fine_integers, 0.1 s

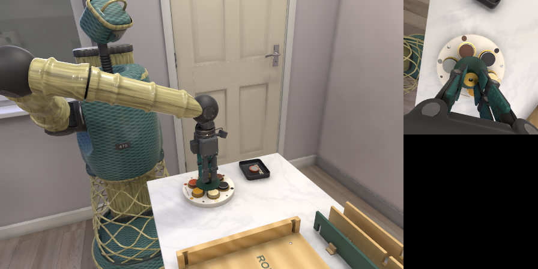R 526 252 71, 0 0 -100, 100 1 0, 25. Camera 1235 9 574, -86 28 -43, 33 94 -6
52587,25174,7145,-22117,-22279,33,2523

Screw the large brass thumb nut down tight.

52609,25157,7234,-26847,-16425,23,1819
